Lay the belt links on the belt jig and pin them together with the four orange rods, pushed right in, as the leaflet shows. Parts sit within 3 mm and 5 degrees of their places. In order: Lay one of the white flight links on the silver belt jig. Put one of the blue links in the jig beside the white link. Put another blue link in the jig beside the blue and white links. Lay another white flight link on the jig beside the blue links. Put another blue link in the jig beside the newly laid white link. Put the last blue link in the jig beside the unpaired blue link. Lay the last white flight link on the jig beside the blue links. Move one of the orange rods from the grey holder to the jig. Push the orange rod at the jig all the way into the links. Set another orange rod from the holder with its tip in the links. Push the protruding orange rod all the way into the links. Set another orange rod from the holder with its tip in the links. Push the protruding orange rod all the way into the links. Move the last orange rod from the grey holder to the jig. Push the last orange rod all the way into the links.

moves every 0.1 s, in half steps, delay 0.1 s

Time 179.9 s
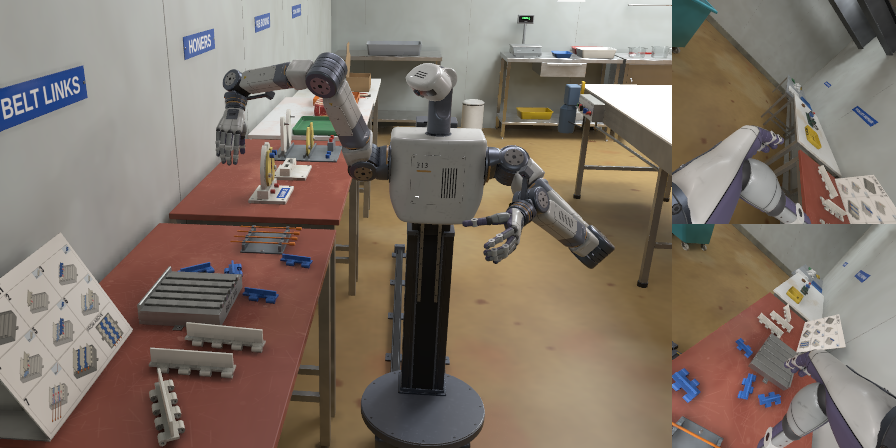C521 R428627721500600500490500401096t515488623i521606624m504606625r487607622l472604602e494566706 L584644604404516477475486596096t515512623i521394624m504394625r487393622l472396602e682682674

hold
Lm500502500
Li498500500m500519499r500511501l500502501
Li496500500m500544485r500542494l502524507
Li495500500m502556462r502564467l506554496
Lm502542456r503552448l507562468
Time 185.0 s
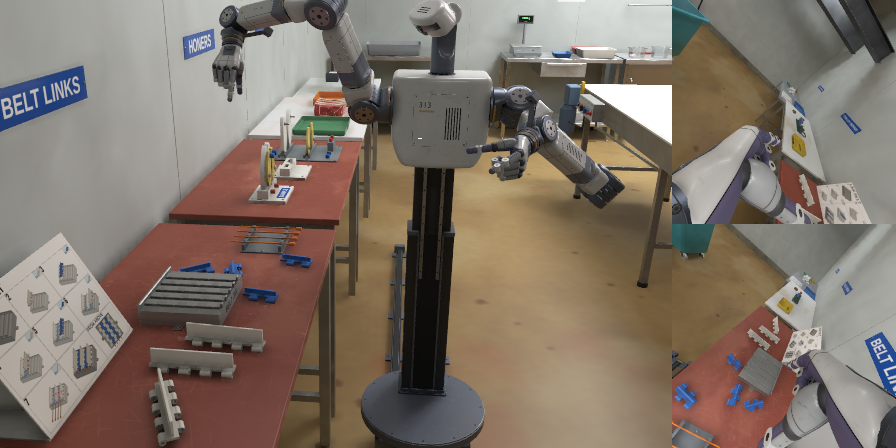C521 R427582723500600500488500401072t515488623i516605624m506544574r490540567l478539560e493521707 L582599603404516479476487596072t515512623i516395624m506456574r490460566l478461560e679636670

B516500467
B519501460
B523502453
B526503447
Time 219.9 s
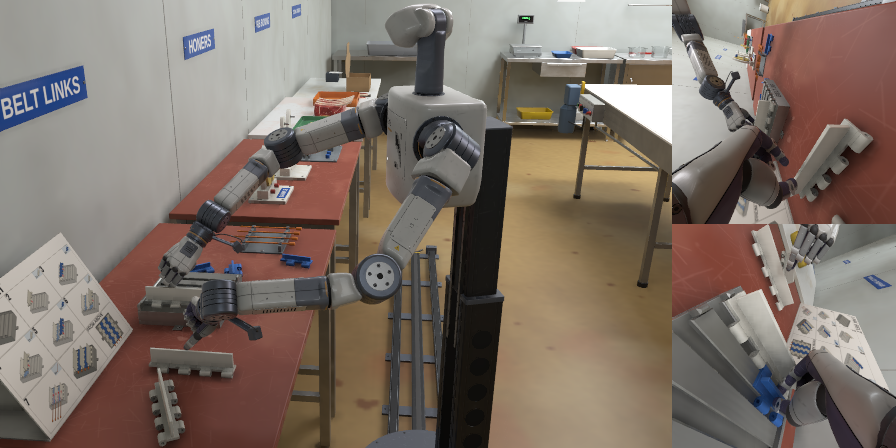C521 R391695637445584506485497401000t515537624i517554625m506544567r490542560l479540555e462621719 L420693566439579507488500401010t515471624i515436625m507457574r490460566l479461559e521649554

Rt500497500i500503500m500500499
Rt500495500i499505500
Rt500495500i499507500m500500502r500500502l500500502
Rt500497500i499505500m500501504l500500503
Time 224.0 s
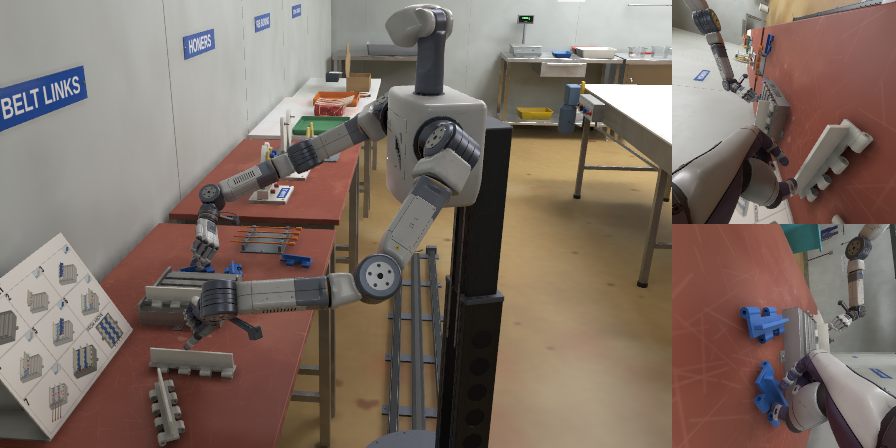C521 R396705695449579467554500416009t515529624i515564625m507543574r490540566l478539560e477634747 L420693566439579507488500401010t515471624i515436625m507457574r490460566l479461559e521649554

hold
Rt500505500i500495500
Rt500504500i501495500
Rt500504500i501495500
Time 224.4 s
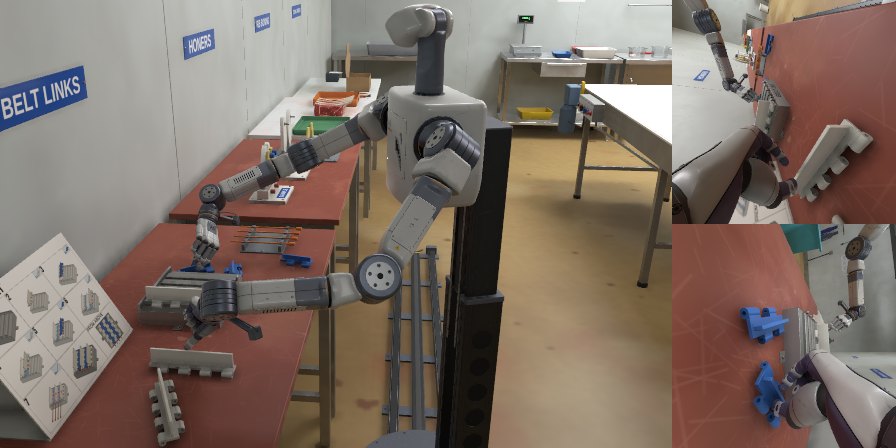C521 R396705695449579467554500416002t515535624i516560626m507543574r490540566l478539560e477634747 L420693566439579508488500401010t515471624i515436625m507457574r490460566l479461559e521649554

Rt500502500i500498500
Rt501504498i501495498r500500499l501500499
Rt501507497i501492497m500500497r500500497l501500497
hold
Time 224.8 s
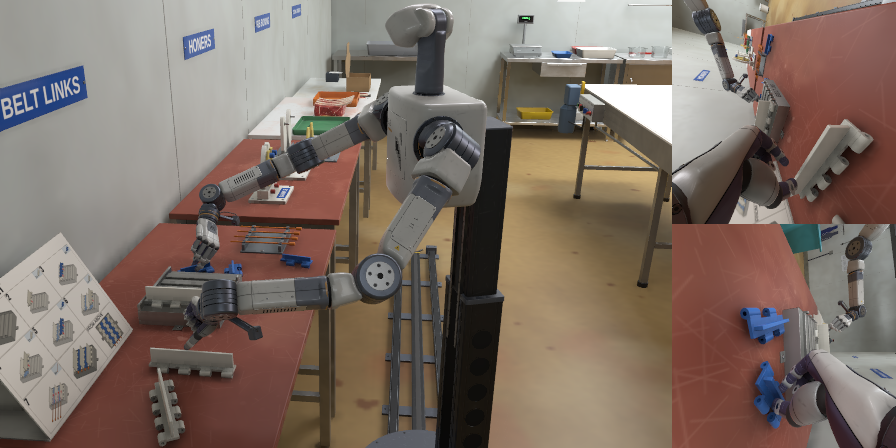C521 R396706695449579467554500416001t515535624i516559626m507543573r490540565l479539559e477634747 L420693566439579507488500401010t515471624i515436625m507457574r490460566l479461559e521649554

Rm500500497r500500497
R497498501m500500497r500500497l501501497
R497482501m500500497
R499458497m500500497r500500497
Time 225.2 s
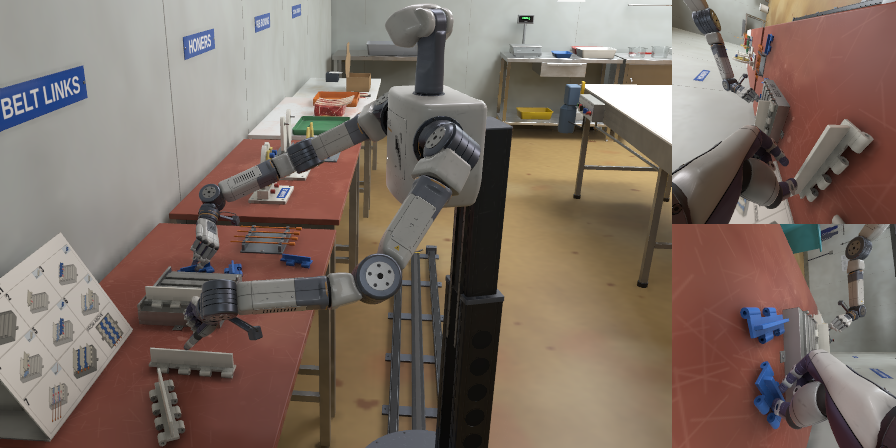C521 R396704695449579467554500416000t515538623i516556625m507544569r490540561l479540555e477634747 L420693566439579508488500401010t515471624i515436625m507457574r490460566l479461559e521649554

R504426493500502500500t500503499i500497499m500500497r500501498l500501498e505462545
R507404481500506500500t500501500i500499500e506452552
R516410459500514500500r500502499l500501500e510460547
R526438435498522499500m500500501r500501500l500500501e508472533
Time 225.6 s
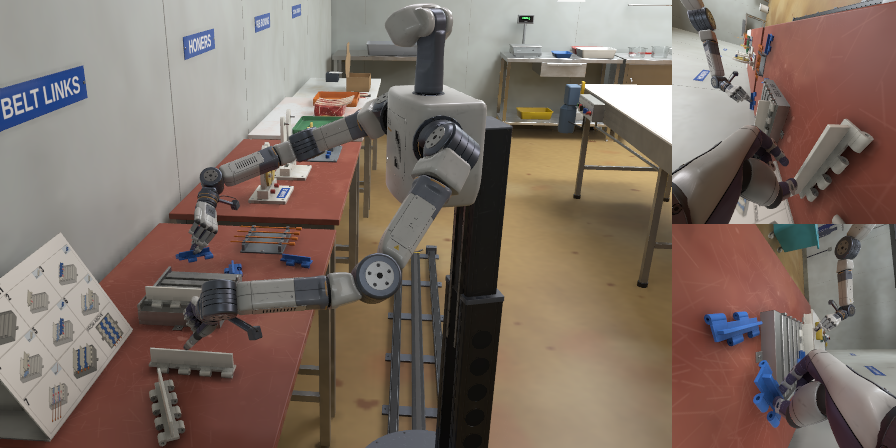C521 R396689692448579469551500414000t515538623i516556625m507544567r490541559l479540553e478627755 L420693566439579508488500401010t515471624i515436625m507457574r490460566l479461559e521649554

R533468411498528499500i500498499r500501501e501480516
R534488399498532499500t500502500e489482499
R534498403498530499500e480478486
R530498417498526499500e471468477
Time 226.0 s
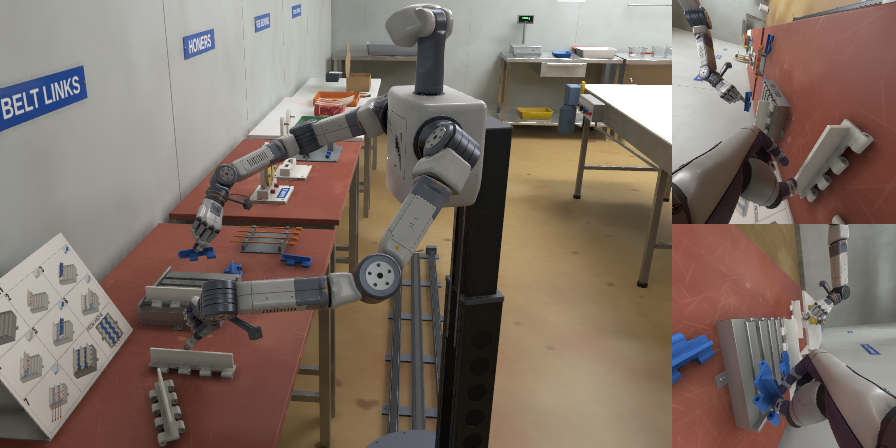C521 R403683673443580481532500405000t515537624i516556625m507544568r490542560l479540554e478622759 L420693566439579508488500401010t515471624i515436625m507457574r490460566l479461559e521649554

R527500426498524499500t500503499i500497499e473474473
R526502428496524498500i500498499e477492469
R526500428496524498500e486516464
R523498431498522499500i500498500e497546461
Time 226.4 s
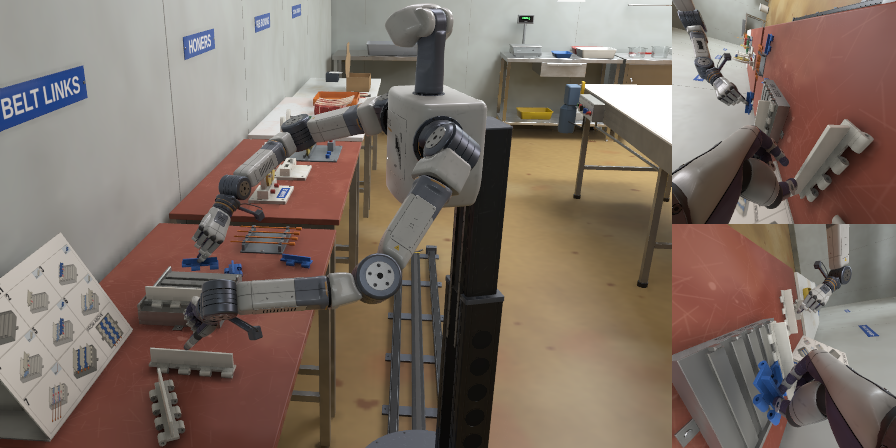C521 R408683658441580490515498401000t515538624i516556625m507544568r490542560l479540554e472618753 L420693566439579507488500401010t515471624i515436625m507457574r490460566l479461559e521649554

R525500426499524502500e509576451
R529500414499530502500e511588432
R526500419497530501500i500497499
R518502440498522499500
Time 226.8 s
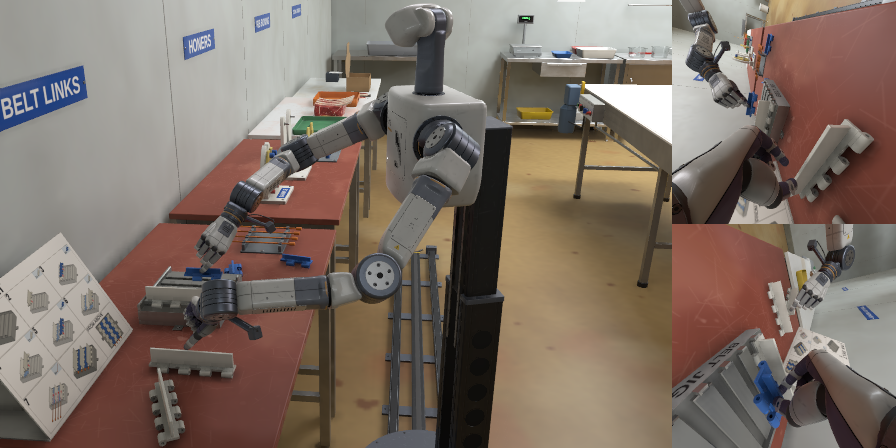C521 R414683639440580502493497400000t515538624i516556625m507544568r490542560l479540554e473635738 L420693566439579507488500401010t515471624i515436625m507457574r490460566l479461559e521649554

R511514465500512500500
R504526487
R501530498
R501524503
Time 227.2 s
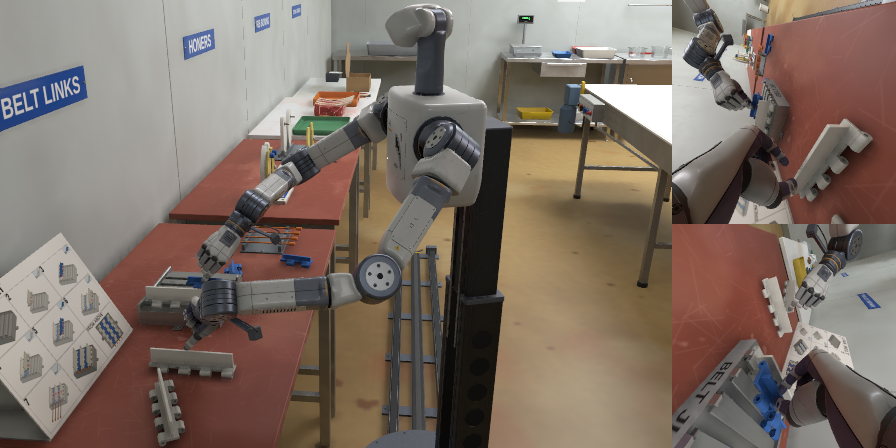C521 R416687634440580505488497401000t515538624i516556625m507544568r490542560l479540554e474639733 L420693566439579507488500401010t515471624i515436625m507457574r490460566l479461559e521649554

R502516501
hold
hold
hold
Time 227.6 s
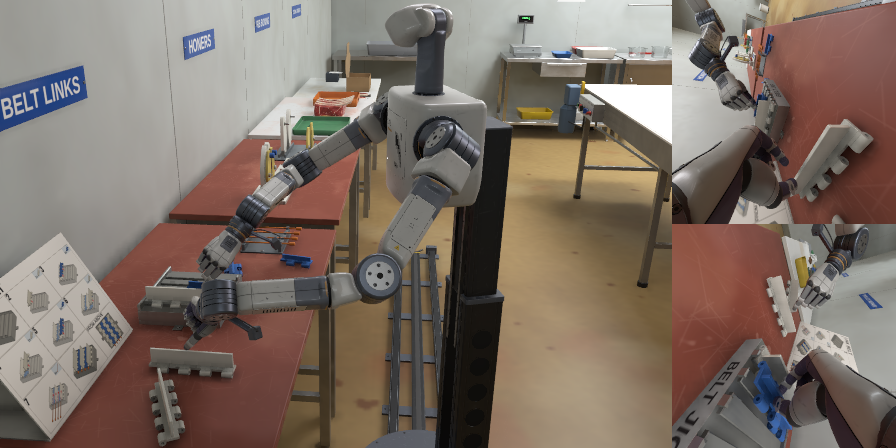C521 R416690634440580505488497401000t515538624i516556625m507544568r490542560l479540554e475640732 L420693566439579507488500401010t515471624i515436625m507457574r490460566l479461559e521649554

hold
R497500501498500499500
R497500501496498498500
R497500501494498499500
R499502502492496498500
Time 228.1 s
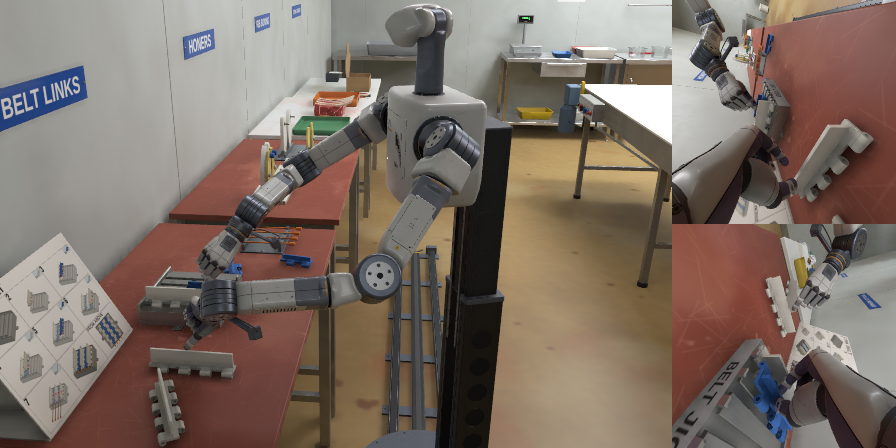C521 R416690634440580503489496401000t515538624i516556625m507544568r490542560l479540554e475640733 L420693566439579507488500401010t515471624i515436625m507457574r490460566l479461559e521649554

R499508502
R499510502
R501510498
R501508498
